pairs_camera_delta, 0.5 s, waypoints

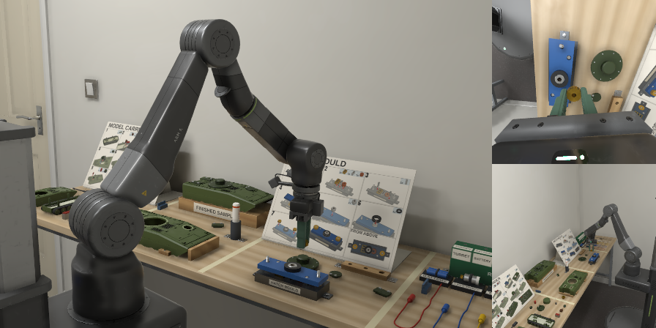R 147 198 1302, -2 97 23, 39 -20 90, 25. Base. Camera 593, 2 -97 -22

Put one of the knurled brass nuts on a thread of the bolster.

position x=+32 y=+32 z=-59 rotation rx=+0.3 ry=-16.3 rz=-3.4 grip=-25 | base forward=+0 left=+0 turn_left=+0.0
